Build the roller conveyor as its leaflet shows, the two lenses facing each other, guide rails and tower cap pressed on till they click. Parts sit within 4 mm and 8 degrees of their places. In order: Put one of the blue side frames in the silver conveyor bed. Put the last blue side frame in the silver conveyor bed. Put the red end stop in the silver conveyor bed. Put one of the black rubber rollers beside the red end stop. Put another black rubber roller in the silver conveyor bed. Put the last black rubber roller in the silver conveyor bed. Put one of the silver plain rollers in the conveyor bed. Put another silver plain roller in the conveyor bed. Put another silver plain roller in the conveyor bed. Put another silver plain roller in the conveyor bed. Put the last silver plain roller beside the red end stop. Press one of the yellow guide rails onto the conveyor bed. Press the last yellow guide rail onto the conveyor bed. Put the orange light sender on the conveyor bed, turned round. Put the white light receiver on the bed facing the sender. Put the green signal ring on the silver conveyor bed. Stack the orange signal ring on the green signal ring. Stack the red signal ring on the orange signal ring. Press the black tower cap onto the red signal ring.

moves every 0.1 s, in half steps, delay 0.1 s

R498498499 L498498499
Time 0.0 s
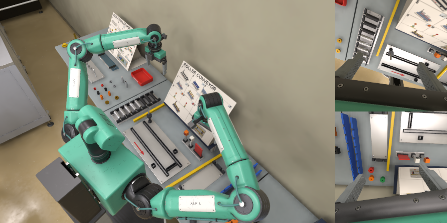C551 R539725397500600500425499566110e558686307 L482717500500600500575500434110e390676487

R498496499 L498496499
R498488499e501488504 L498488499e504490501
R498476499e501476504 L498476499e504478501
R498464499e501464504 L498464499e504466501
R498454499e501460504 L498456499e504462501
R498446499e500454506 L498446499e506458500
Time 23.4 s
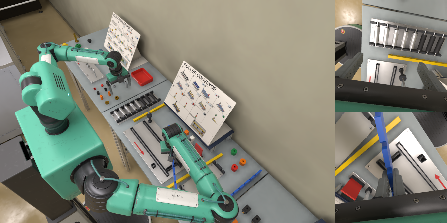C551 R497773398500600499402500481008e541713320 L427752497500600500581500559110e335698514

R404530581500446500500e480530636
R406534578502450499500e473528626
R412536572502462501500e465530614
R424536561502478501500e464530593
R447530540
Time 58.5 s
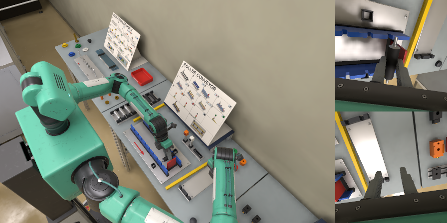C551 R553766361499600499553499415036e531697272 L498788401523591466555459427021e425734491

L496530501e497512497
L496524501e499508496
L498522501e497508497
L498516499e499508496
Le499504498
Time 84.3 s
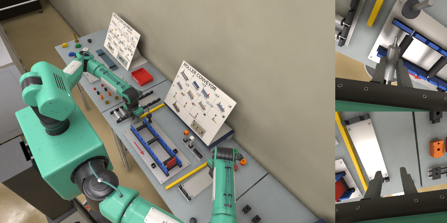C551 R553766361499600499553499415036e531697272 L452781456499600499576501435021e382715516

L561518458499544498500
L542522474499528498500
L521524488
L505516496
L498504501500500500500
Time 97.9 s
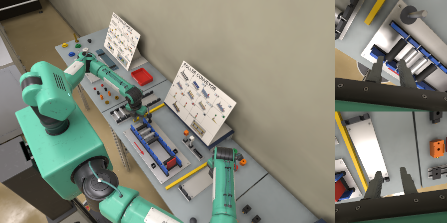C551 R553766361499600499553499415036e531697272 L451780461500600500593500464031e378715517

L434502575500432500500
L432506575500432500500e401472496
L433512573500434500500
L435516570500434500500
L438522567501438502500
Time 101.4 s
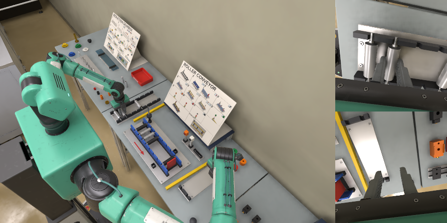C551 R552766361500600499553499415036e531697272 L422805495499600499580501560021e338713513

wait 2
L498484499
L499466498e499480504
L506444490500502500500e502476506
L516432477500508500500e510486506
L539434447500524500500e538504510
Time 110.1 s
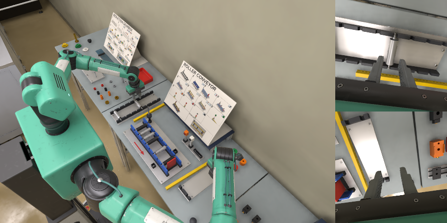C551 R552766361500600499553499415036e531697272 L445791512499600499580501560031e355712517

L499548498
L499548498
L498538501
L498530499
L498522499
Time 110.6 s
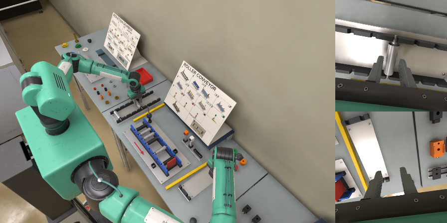C551 R553766361499600499553499415036e531697272 L446802512499600499580501560031e357717516

L499512498
hold
hold
L498498499502500499469
hold
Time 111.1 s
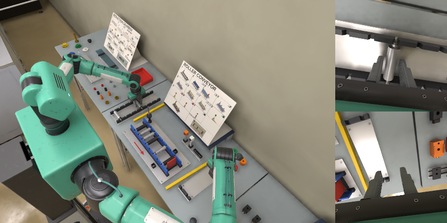C551 R553766361500600499553499415036e531697272 L446806512499600499580501560031e358718516

hold
hold
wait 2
L498486501
L498470499
L495450491e495476505
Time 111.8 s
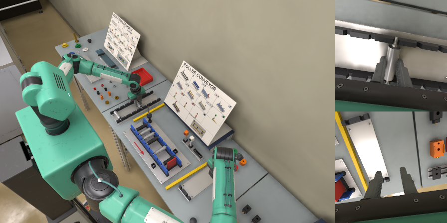C551 R553766361499600499553499415036e531697272 L446803512499600500580500560021e357717516

L492440479499504498500
L482438451500514500500
L475446418498528501500
L476456392498544501500
L483464380500556500500
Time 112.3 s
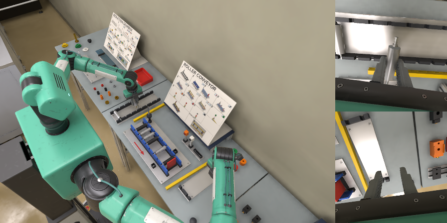C551 R552766361500600499553499415036e531697272 L442789497500600500590500544021e353712517

L494470373501562502500
L504474374499562502500e557510505
L517478375498562501500e580512503
L528482376500562500500e599518499
L539486381500562500500e618522492
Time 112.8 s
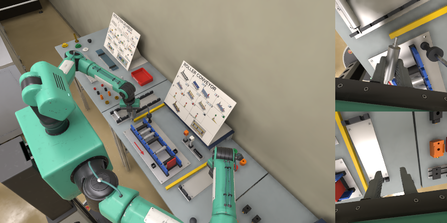C551 R553766361500600499553499415036e531697272 L444783465500600500599500489021e368715517

L553488384500564500500
L565490390498564501500
L573494397500562500500
L584500406500560500500e638510453
L590504414500558500500e632504444
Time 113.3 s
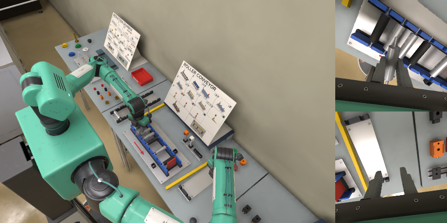C551 R553766361499600499553499415036e531697272 L460781440499600500582501442021e396720512

L588512430499546498500e607506445
L577518447499532498500e582510450
L552522469499516498500e550510465
L527520486499506498500
L509512495
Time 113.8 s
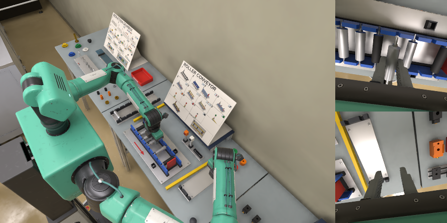C551 R553766361499600499553499415036e531697272 L479786425499600500560501420021e423722499

hold
hold
hold
hold
hold
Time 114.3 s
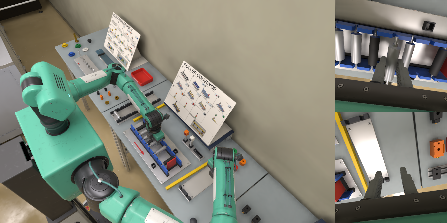C551 R553766361499600499553499415036e531697272 L480787425500600500560500420021e423722498

L495498504
hold
hold
L496498501
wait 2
L498510501
L498520501
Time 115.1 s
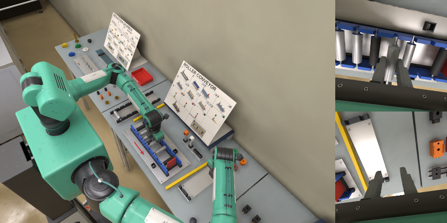C551 R553766361499600499553499415036e531697272 L479787425500600500560500420021e422722499

L498528501
L498528501
L498526501
L498520501
L498518501
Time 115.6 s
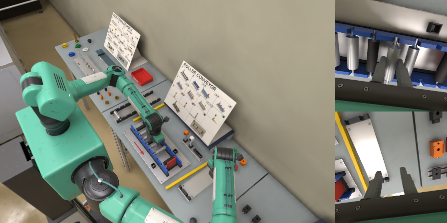C551 R553766361499600499553499415036e531697272 L480794426500600500560500420021e422726498

L498516501
L496510499
hold
hold
L498498501
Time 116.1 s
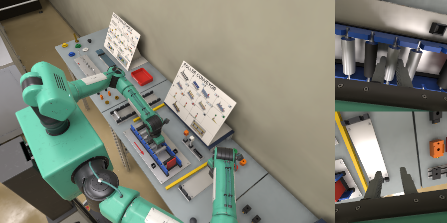C551 R553766361499600499553499415036e531697272 L479797425500600500560500420021e421728497

L498500501500500500510
L498500501500500500507
hold
hold
L498496501
L498484501
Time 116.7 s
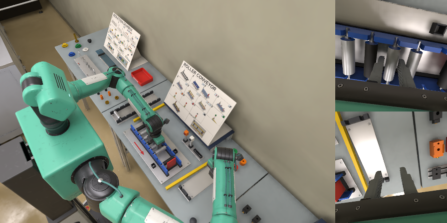C551 R553766361499600499553499415036e531697272 L480797425499600500560500420028e421728497

L496468501
L491450507
L482438516500494500503e489466522
L456440537500478500500e461466538
L432452561500462500500e425474552
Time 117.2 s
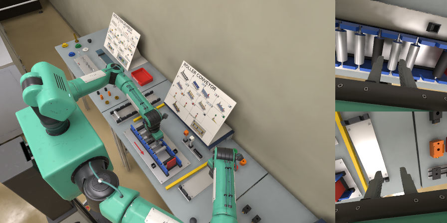C551 R553766361499600499553499415036e531697272 L478787428500600500563500422031e420723500

L414466580498446501500
L408478586498436501500
L406490587500432500500
L406496587501430502500e362486541
L406498589501430502500e362480528
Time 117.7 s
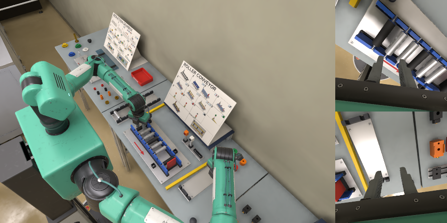C551 R553766361499600499553499415036e531697272 L455780448500600499593500464031e393719513

L404502589500430500500e353476518
L404506587500432500500e353472508
L406508587500432500500
L408514586501430502500
L410518586501432502500
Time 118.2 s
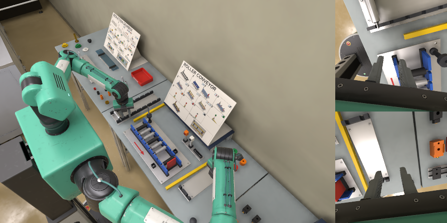C551 R552766361499600499553499415036e531697272 L431782471500600499597500526031e355712517

L418526579500444500500
L426532569500458500500
L450534545500478500500
L474528524502492499500
L491516507
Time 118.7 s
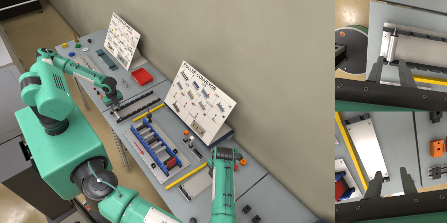C551 R552766361500600499553499415036e531697272 L414790488500600499580501560031e328705511

hold
L499498498500500500500
hold
L498500501
L498510501
L498522501
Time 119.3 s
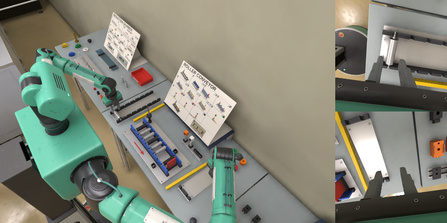C551 R552766361500600499553499415036e531697272 L413791489500600499580500560031e328705511

L498536501
L500546500
L499546498
L498538499e518514503
L498530499e516508504
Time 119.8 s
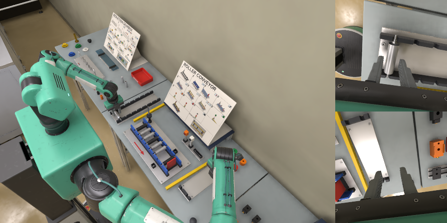C551 R553766361500600499553499415036e531697272 L413801489500600499580501560031e330708511

L498522499
hold
L498502501
hold
L499498498500500500469
L499498498
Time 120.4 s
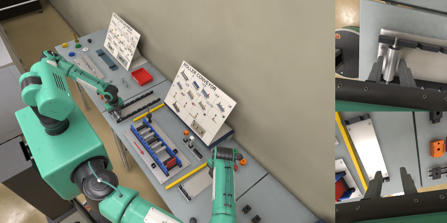C551 R552766361500600499553499415036e531697272 L413805489500600499580501560031e332709511

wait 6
L499498498
hold
hold
L499498498
hold
L499496498
L498484499
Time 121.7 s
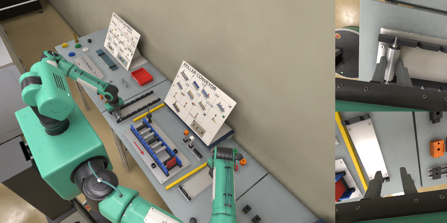C551 R553766361500600499553499415036e531697272 L413805489500600499580501560021e332710512

L499468496
L506450490500502500500
L517436479500506500500
L541436455500518500500
L567444429500532500500
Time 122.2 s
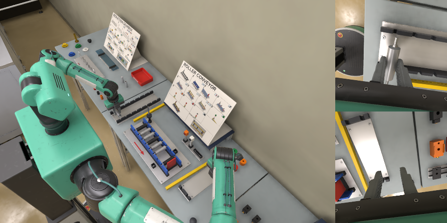C551 R552766361500600499553499415036e531697272 L418793484500600499583500555021e334708512

L583456412501546502500e615538526
L590464406501556502500e638534524
L591472404500560500500
L591478404500560500500
L591482404498560499500
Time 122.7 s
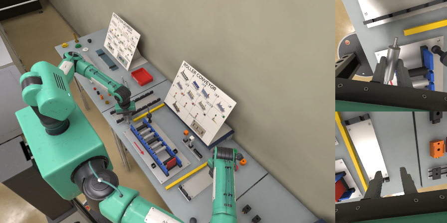C551 R553766361499600499553499415036e531697272 L439785463499600500599501516021e360715517

L591484404498562499500e652518480
L591486404499560498500
L591488404500560500500
L591490402498560501500
L591494404498560499500e634500437
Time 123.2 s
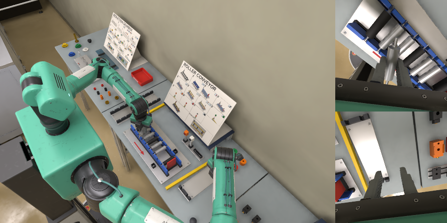C551 R553766361499600499553499415036e531697272 L466781436498600499590501457021e407722508

L591498404499560498500e626496431
L590502406499558498500e616496424
L582508415499546498500e597504423
L569516427499532498500e576508431
L546524450498516499500e548512449
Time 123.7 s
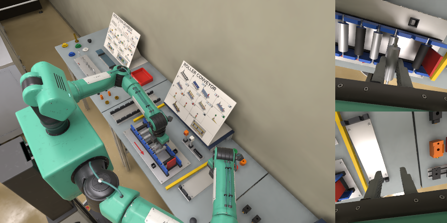C551 R553766361499600499553499415036e531697272 L487782414498600499564501423021e431721492

L524524475498506499500
L507514494
hold
hold
hold
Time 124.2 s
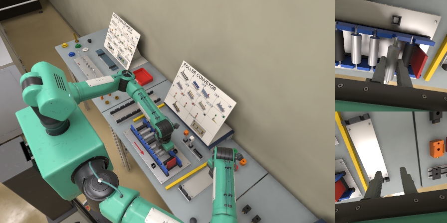C551 R553766361500600499553499415036e531697272 L492787409498600498560500420021e438723485

L496510501502500499500
L494522502501500498500
L494528502
L496526501
L496526501
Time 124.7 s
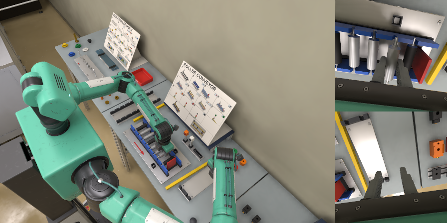C551 R553766361499600499553499415036e531697272 L492791409499600499560500420021e437725485

L498524501
L498520501
L498516501
hold
L496502499
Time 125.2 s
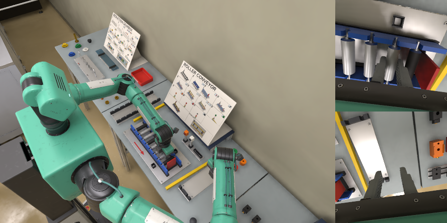C551 R553766361499600499553499415036e531697272 L492797409499600499560500420021e436728484

hold
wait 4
L497498503
hold
hold
hold
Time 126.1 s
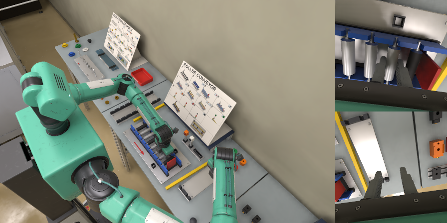C551 R553766361499600499553499415036e531697272 L491797409499600499560500420021e436729484

L496498501500500500510
L496498501500500500507
hold
L498498499
R493496506 L498492499
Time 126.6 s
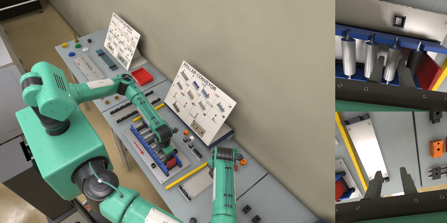C551 R553766361499600499553499415036e531697272 L491797409499600499560500420028e436729484

R486494518 L498478499
R474490541e518498536 L495458505
R461488567e528496555 L489438513
R449488591 L476424534500500500508
R438492607 L457422562e460452559
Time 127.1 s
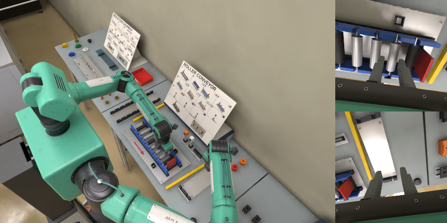C551 R547764371500600499553499415036e534697279 L490787411499600499560500420030e436725486

R441500600 L442428583e436450574
R448514583502500499500 L431434594e420454577
R464524556 L428442599e406460574
R479530529 L429446601e397458570
R493524510 L427450602
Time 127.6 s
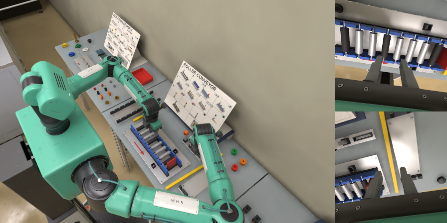C551 R535768392500600499553499415036e541700300 L475770434500600499560499420036e419713504

R496512501 L427452603
L426456606
L426458606
L428462605502500499500
L426464606e369466516
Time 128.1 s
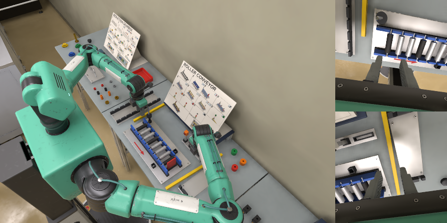C551 R535770393500600499553500415036e541701301 L456759461500600499560499420036e387704518

L426466606e369464508
L426468606
L429478603
L435488593
L448500573
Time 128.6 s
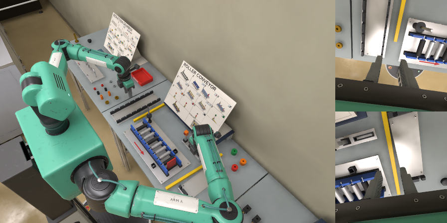C551 R535770393500600499553500415036e541701301 L438752488500600500560499420036e352697519

L469512544
L487514520
hold
hold
hold
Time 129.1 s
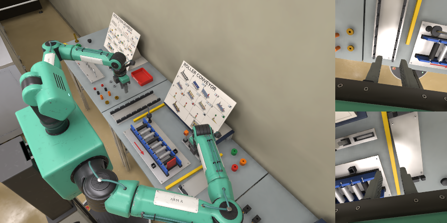C551 R535770393500600499553500415036e541701301 L432754497500600500560500420036e341696516

hold
hold
hold
R501498498 L501498496
hold
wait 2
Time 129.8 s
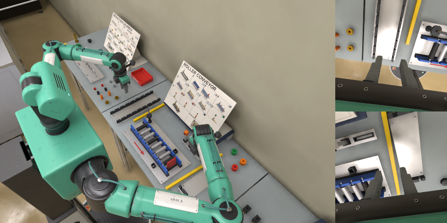C551 R535770393500600499553500415036e541701301 L432754496500600500560500420036e341696516

R497510497
R497524497
R497550497
R497572497
R497588497
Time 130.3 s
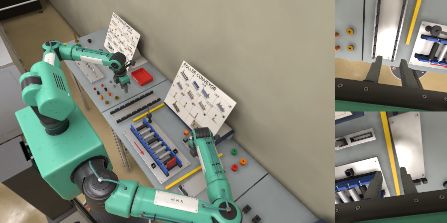C551 R535778393500600499553500415036e541704301 L432754496500600500560500420036e341696516

R499594496
R497586497
R498570499e496528516
R499554498e497520513
R499544498e497518511
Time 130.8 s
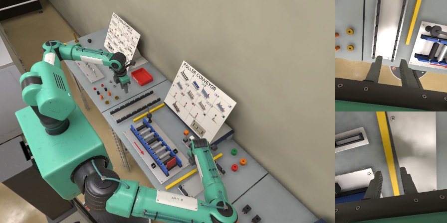C551 R535800392500600499553499415036e540714305 L432754496500600500560500420036e341696516

R498534499
R498522499
R499512498
hold
hold
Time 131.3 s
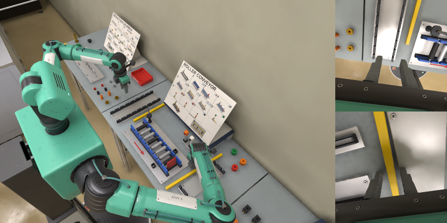C551 R535806393500600499553499415036e539717306 L432754496500600500560500420036e341696516

R499498498500500500464
hold
hold
hold
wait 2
R498486499
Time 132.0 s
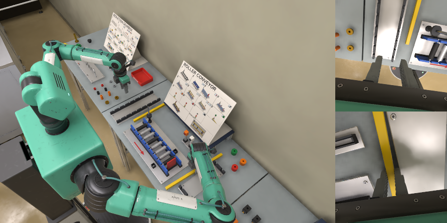C551 R535806392500600499553499415014e539717306 L432754496500600500560500420036e341696516

R498468499
R498442499502502499500
R495422497500508500500
R486404502500524500500
R474396505500540500500
